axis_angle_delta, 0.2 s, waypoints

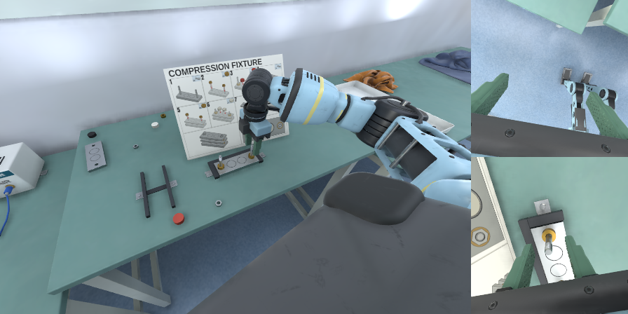R 519 -341 65, 1 0 -100, -99 16 -1, 43. L 339 371 173, 0 0 -100, 0 -100 0, 110. Base. Head -34 46. Camera 186 -45 476, 57 -39 -72, -56 -83 0

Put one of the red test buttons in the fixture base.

right position: -0.5 2.4 3.1; rotation: 0.00 -0.05 1.00 1.6
left position: 0.0 0.0 0.0
